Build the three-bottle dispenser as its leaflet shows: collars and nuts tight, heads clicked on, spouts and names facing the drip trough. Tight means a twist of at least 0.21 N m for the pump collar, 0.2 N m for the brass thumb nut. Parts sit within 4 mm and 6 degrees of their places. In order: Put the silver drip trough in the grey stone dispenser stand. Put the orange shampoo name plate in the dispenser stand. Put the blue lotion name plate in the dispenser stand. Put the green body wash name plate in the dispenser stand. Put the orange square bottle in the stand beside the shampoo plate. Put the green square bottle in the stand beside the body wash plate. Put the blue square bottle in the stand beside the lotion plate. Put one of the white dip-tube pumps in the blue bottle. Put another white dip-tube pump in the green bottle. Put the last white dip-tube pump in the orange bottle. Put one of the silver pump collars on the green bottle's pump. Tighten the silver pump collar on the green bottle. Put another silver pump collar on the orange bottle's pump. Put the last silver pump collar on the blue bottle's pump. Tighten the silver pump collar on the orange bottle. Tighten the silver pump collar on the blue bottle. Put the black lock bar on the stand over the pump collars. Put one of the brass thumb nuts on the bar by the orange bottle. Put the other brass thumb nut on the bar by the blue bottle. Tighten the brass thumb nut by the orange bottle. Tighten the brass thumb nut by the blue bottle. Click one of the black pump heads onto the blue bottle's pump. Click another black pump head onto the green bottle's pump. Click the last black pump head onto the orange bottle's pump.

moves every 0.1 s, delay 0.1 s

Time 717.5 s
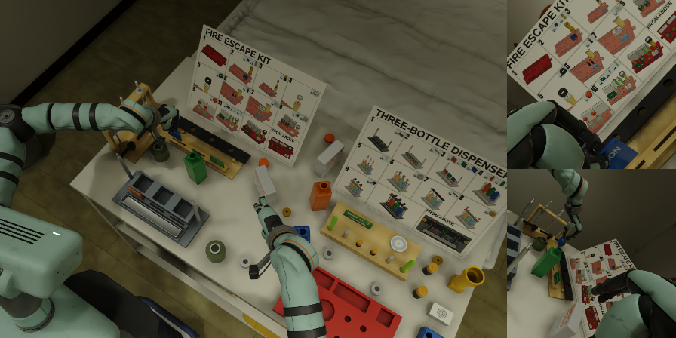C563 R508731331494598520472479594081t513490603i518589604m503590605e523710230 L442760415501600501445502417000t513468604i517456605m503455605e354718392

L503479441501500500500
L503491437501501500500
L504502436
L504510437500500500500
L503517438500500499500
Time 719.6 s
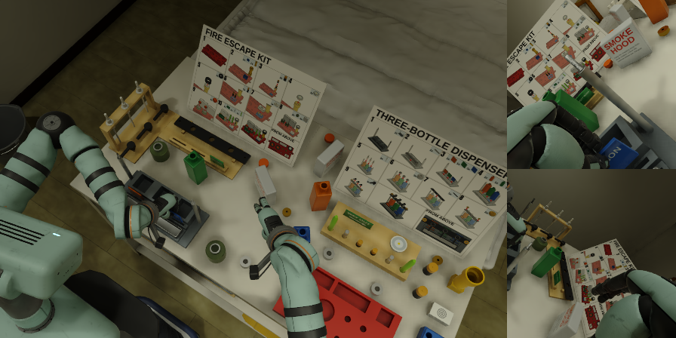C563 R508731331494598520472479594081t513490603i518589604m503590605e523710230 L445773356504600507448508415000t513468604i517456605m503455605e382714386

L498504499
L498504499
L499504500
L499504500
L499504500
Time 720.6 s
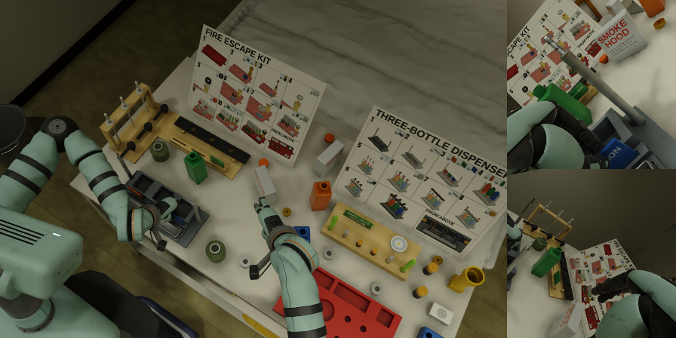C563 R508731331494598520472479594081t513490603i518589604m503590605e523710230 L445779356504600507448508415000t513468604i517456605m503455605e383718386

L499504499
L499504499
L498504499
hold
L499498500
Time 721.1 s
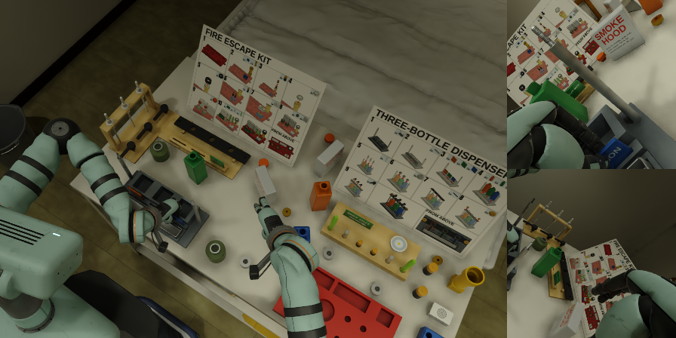C563 R508731331494598520472479594081t513490603i518589604m503590605e523710230 L445781356504600507448509415000t513468604i517456605m503455605e383720386

hold
L498499500
hold
hold
hold
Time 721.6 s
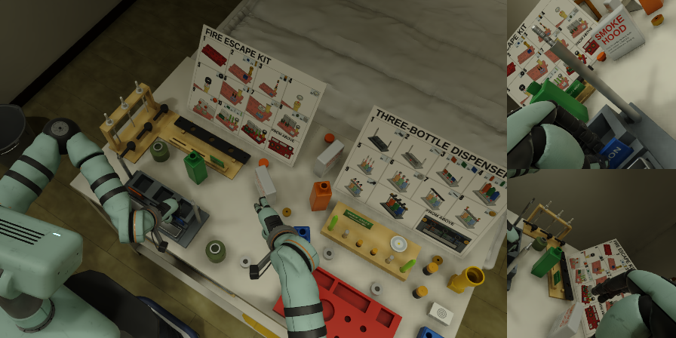C563 R508731331494598520472479594081t513490603i518589604m503590605e523710230 L445781356504600507448508415000t513468604i517456605m503455605e383720386

R493499510498507500500t500504501i500497501m500496500 Lt501493498i500505498
R488500522497513499500t500509501i500491501m500490500 Lt500498500i500501500m500501500
R481506536497516499500t500511501i500489501m500488500 Lt500501500i500499500m500499500
R476514546496517499500t500513500i500488500m500488500 L499497500t500501500i500498500m500498500
R474518550497516499500t500511500i500489500m500488500 L499488500t500502500i500498500m500497500
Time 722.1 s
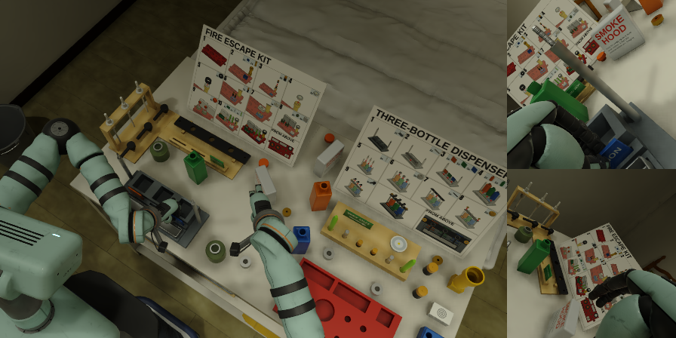C563 R502733343498599515491484598068t513499605i518579606m503580605e525712242 L445781356504600507448508415003t512470605i518455606m503454605e383720386

R473521551498515499500t500512500i500489500m500488500 L497478501500501500500t500502500i500497500m500497500
R472523550498514499500t500513500i500488500m500488500 L491467506501507500500t500505500i500493500m500494500
R473524549498513499500t500512500i500489500m500488500 L484459514501514499500t500503500
R473525549498512500500t500504500i500498500m500499500 L477457522501517498500
R473527549498512500500t501515497i500491498m500495499 L471458528502517498500
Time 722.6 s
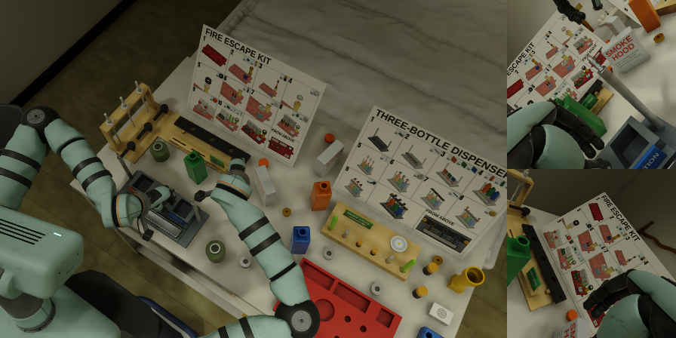C563 R488748373501600508519492598032t513517605i518562606m503562605e519720283 L439763362507599508434510425014t512474605i518448606m503448605e366710390

R475530548498513500500t500502500i500496500m500497500 L469460531502516498500
R476531547498514500500t500504499i500495499m500497499 L468463532501516499500
R478533543498515500500t501515495i499488497m500493498 L467465533501515499500
R481535537498516501500t500502500i500498500m500499500 L466466534501515498500
R486532526499514501500t501510498i500494499m500496500 L465468534501516498500
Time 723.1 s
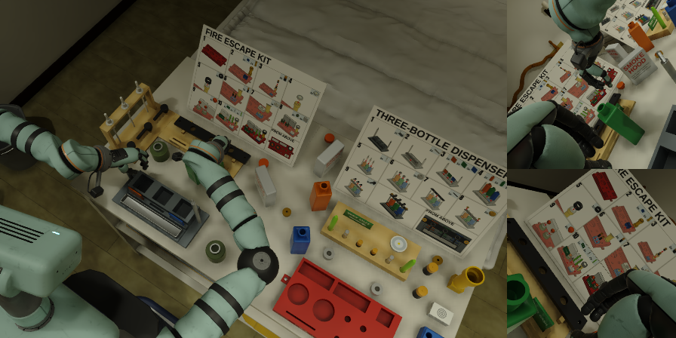C563 R477765396501600501542498591014t513528602i517552604m503557604e503726305 L424745379512599507417514446014t512474605i518447606m503447605e332704387

R491526515499511500500t499490503i501507502m500502501 L465470535501517498500
R496515506500507500500 L466472535501519498500
Rm500502501 L469476533501520498500
L477485524501518498500
L486494514501515498500
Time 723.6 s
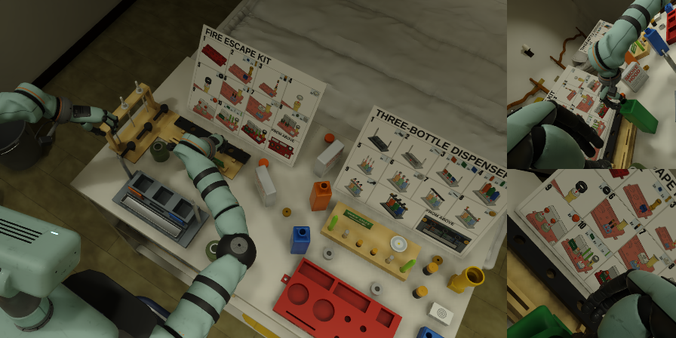C563 R473774403501600500555500584025t512521605i518558605m503558605e492731314 L404731398519598503404519481014t512474605i518447606m503447605e305699371

L494499505501509499500
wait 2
L500498498
hold
R501498498
R502498498
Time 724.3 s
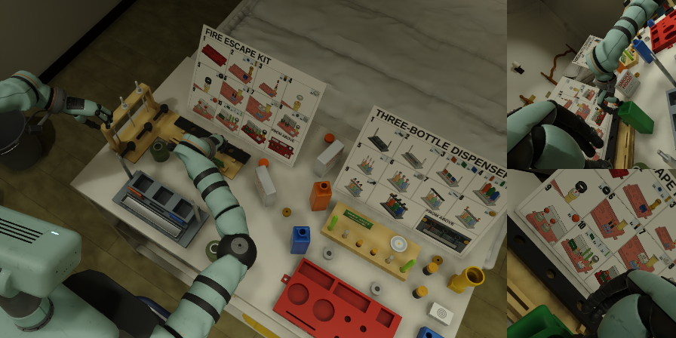C563 R473774403500600500555500584025t512521605i518558605m503558605e492731314 L403731400520598502403520488014t512474605i518447606m503447605e304699370

hold
hold
hold
R500505499t500506500i500495500m500495500
R500513500
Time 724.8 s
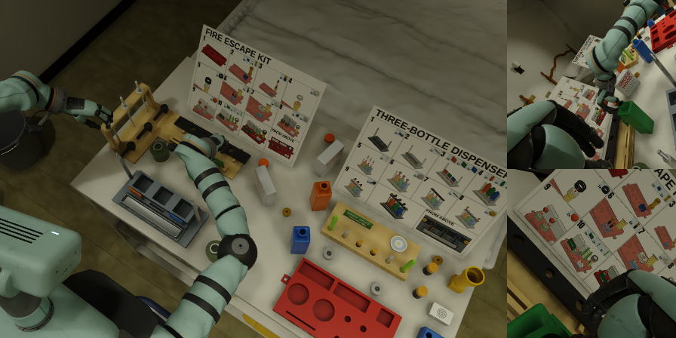C563 R474775403500600500555500584025t512521605i518558605m503558605e492731314 L403731400520598502403520488014t512474605i518447606m503447605e304699370

R501515500t500506500i500495500m500494500
R501514499500499501500t500505500i500495500m500494500
R500511498t500505500i500495500m500494500
R500507498t500505500i500495500m500494500
R500503498t500505500i500494500m500494500
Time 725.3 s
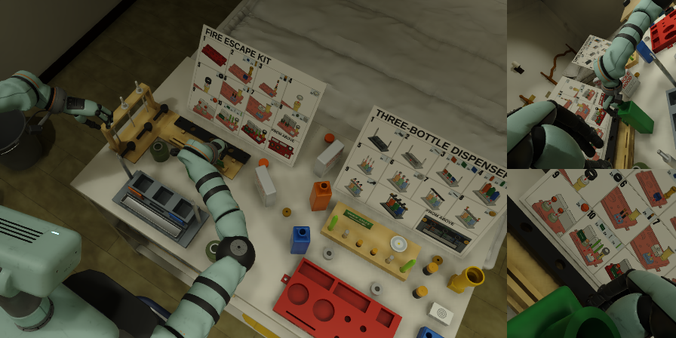C563 R474783403500600500554500584007t513530605i518549606m503548606e491735314 L403731400520598502403520488014t512474605i518447606m503447605e304699370

Rt500505500i500494500m500494500
Rt500505500i500494500
Rt500504499i499498499m500498499
Rt501509496i499496497m500498497
Rt501513494i499493496m500496497
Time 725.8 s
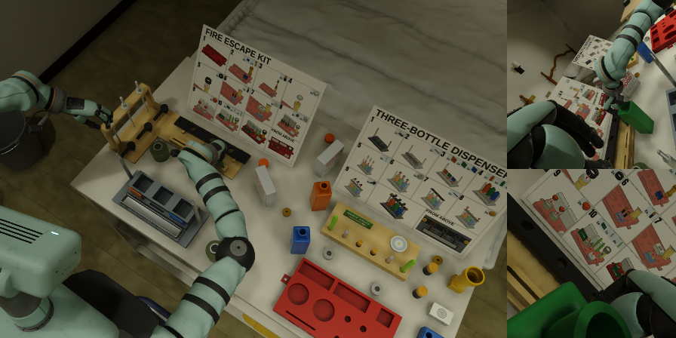C563 R474783403500600500554500584001t512532605i518545606m503545606e491735314 L403731400520598502403520488014t512474605i518447606m503447605e304699370

hold
Rt501513496i499492497m501494498
R500496498
R500486498
R500473498
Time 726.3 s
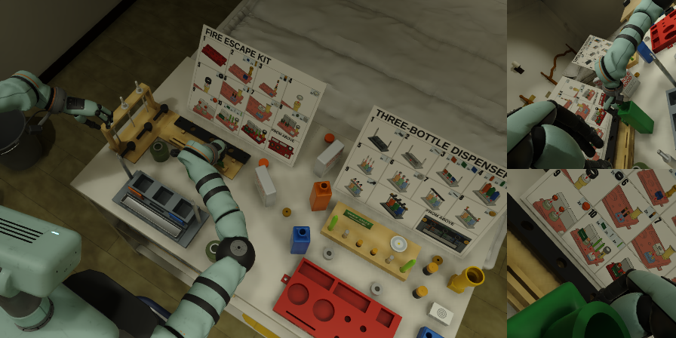C563 R474781403500600500554500584000t512533605i517545606m504545606e491734314 L403731400520598502403520488014t512474605i518447606m503447605e304699370

R499459498
R498448497
R495441494
R492437491501500499500e501466502
R485439485e501465500
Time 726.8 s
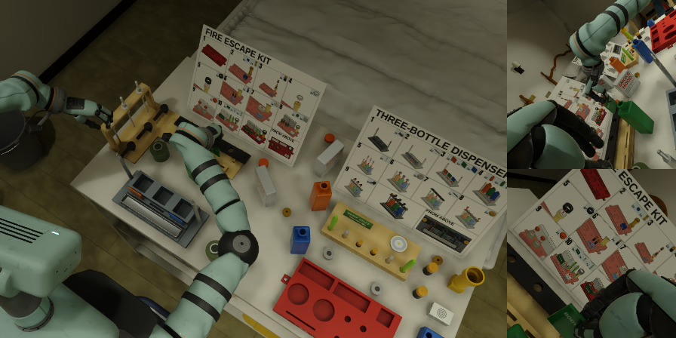C563 R472753401500600501554499584000t513533605i517545606m504545606e493720314 L403731400520598502403520488014t512474605i518447606m503447605e304699370

R477447479
R469465472500500500500
R463485467501500499500
R459507464
R458524462500499500500
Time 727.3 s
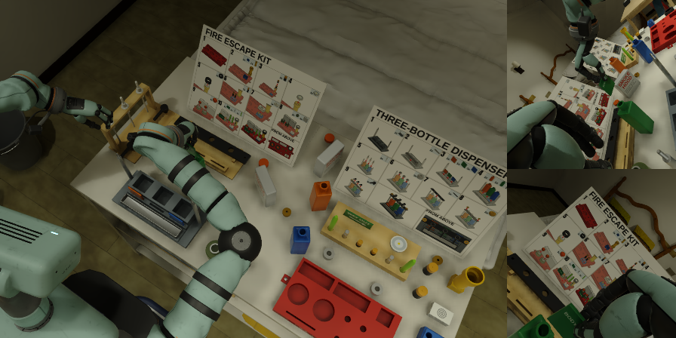C563 R456739388502600503554496584000t513533605i517545606m504545606e494710313 L403731400520598502403520488014t512474605i518447606m503447605e304699370

R460535464500499500500
R462542467500500500500
R465546469500500500500
R470546472500500499500
R477538479501500500500
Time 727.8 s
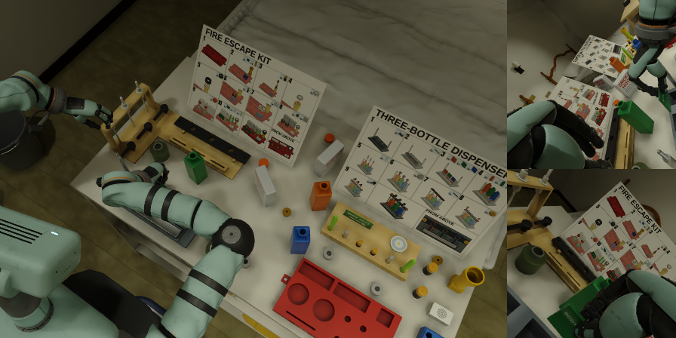C563 R435761371503600505553494585000t513533605i517545606m504545606e490713316 L403731400520598502403520488014t512474605i518447606m503447605e304699370

R485528486501500500500e491521505
R493515492e494515503
R498504496
hold
hold
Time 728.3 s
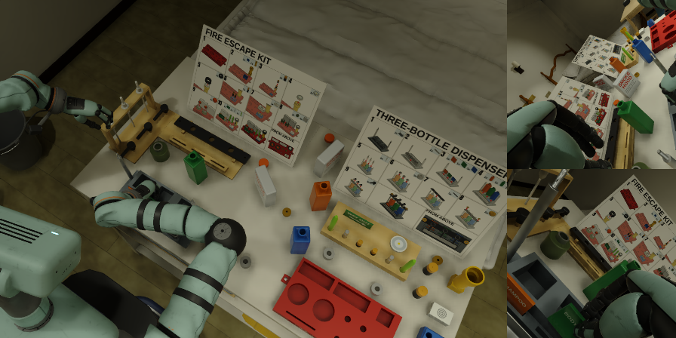C563 R430772366503600506553493585000t513533605i517545606m504545606e486720319 L403731400520598502403520488014t512474605i518447606m503447605e304699370

R500498499500499500500
R501499498499497500500
R502499497498496500500
R501500497
R500503498
R500504498
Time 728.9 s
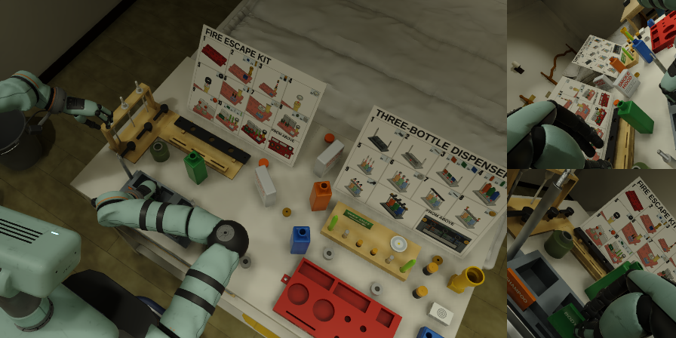C563 R430772365503600504549495587000t513533605i517545606m504545606e487721318 L403731400520598502403520488014t512474605i518447606m503447605e304699370

R500504498
R500504499
R500503499
R500503498
R501504498
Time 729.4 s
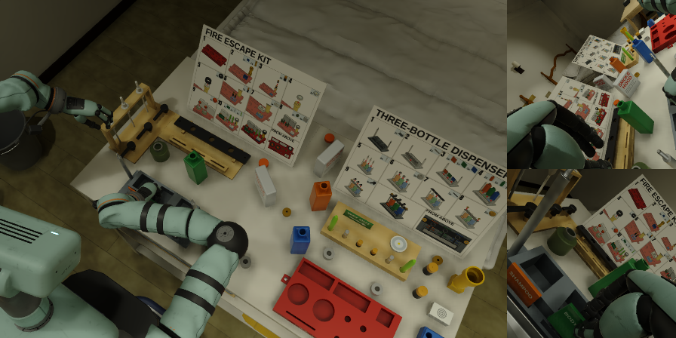C563 R430775365503600504549495587000t513533605i517545606m504545606e487723318 L403731400520598502403520488014t512474605i518447606m503447605e304699370

R501504499
R500504499
R500504499
R500504499
R500503498
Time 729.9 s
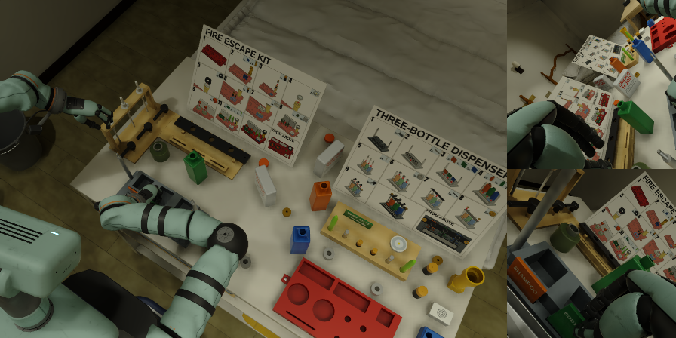C563 R430778365503600504549495587000t513533605i517545606m504545606e487726318 L403731400520598502403520488014t512474605i518447606m503447605e304699370

R500503498
R500504499
R500504499
R500503498
R500503498
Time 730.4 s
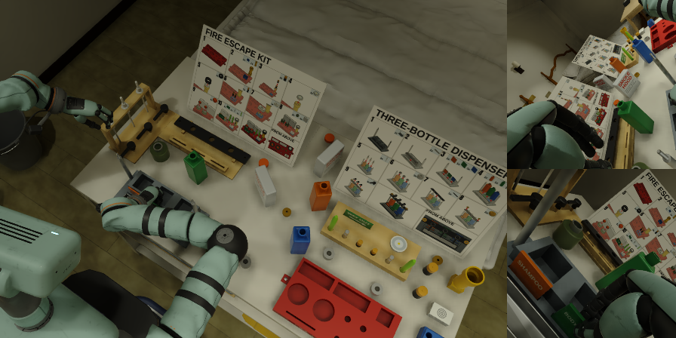C563 R430781365503600504549495587000t513533605i517545606m504545606e487728318 L403731400520598502403520488014t512474605i518447606m503447605e304699370

hold
R500498499
hold
hold
hold
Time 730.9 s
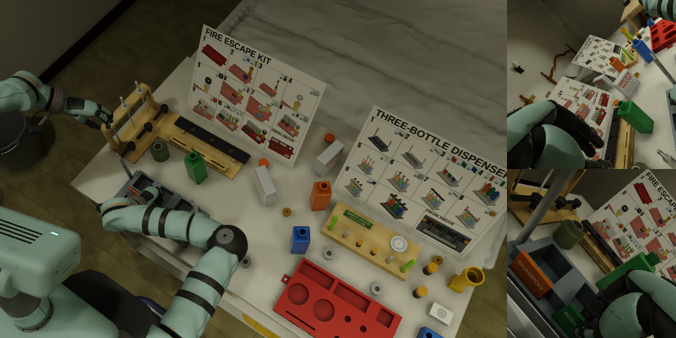C563 R430781366503600504549495587000t513533605i517545606m504545606e487728318 L403731400520598502403520488014t512474605i518447606m503447605e304699370

R500499498
hold
Rt500509497i500494498m500496498
Rt500503499i500498499m500499499
Rt500499500i500501500m500501500
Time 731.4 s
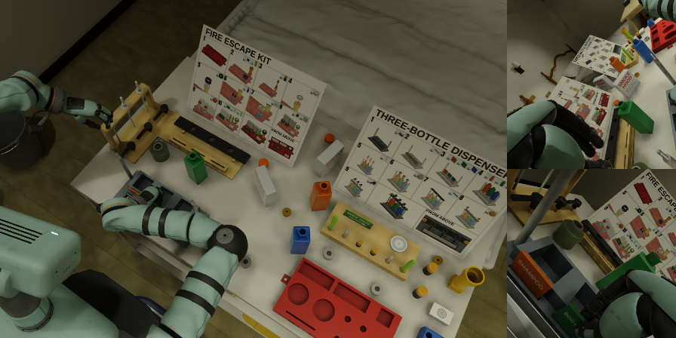C563 R430781365503600504549495587000t513533605i517545606m504545606e487728318 L403731400520598502403520488014t512474605i518447606m503447605e304699370

R500499498t500499500i500502500m500501500
Rt500498500i500502500m500502500
Rt500498500i500503500m500503500
Rt500494500i500507500m500506500
Rt500494500i500509500m500507500
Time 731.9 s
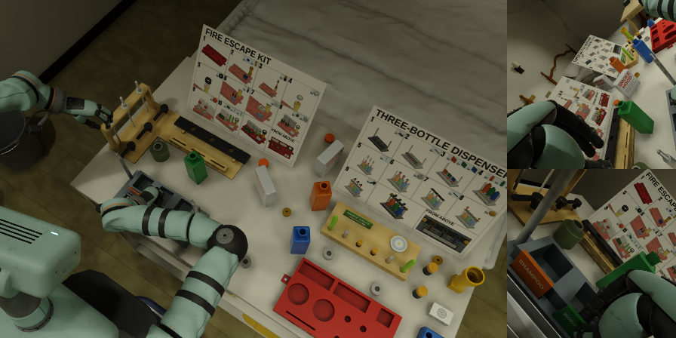C563 R430781365503600504549495587007t512529605i517548605m504548606e487728318 L403731400520598502403520488014t512474605i518447606m503447605e304699370

Ri500509500m500507500
Ri501504500m500505500
Ri501500500m499504500
Ri500498500m500501500
Ri500498500m500499500
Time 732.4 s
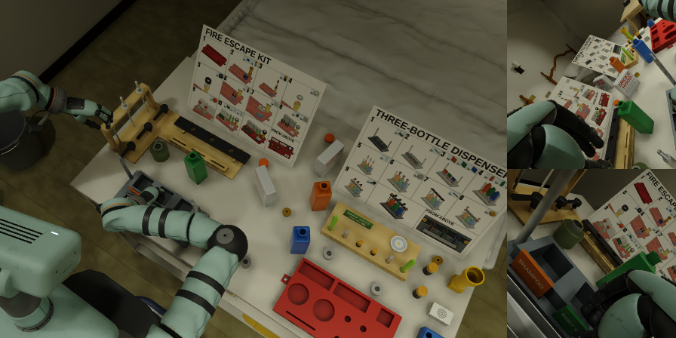C563 R430781365503600504549495587018t512525605i518555605m503556606e487728318 L403731400520598502403520488014t512474605i518447606m503447605e304699370

hold
R501495499t500501500
R501486499m500499500
R504477499500502500500
R518472499499511500500
R533470500499519500500
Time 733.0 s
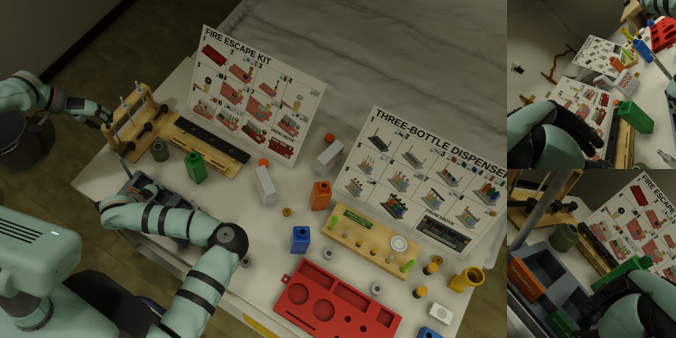C563 R431776365503600504550495586016t512525605i518554605m504554606e487724318 L403731400520598502403520488014t512474605i518447606m503447605e304699370

R545471501499521500500
R554474501499521501500
R559478500499520501500
R560480500499518500500e526490477
R561482501500516500500
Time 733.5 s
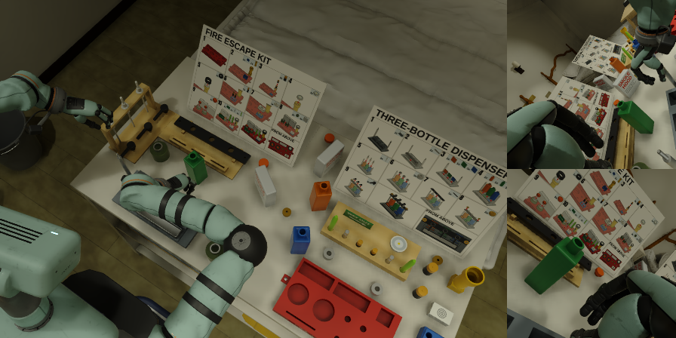C563 R456762366502600501578497562016t512525605i518554605m504554605e498709310 L403731400520598502403520488014t512474605i518447606m503447605e304699370

R561485501500515500500
R561487500500515500500
R561487500500515500500
R561488501500515500500
R561490501500515500500e510506488
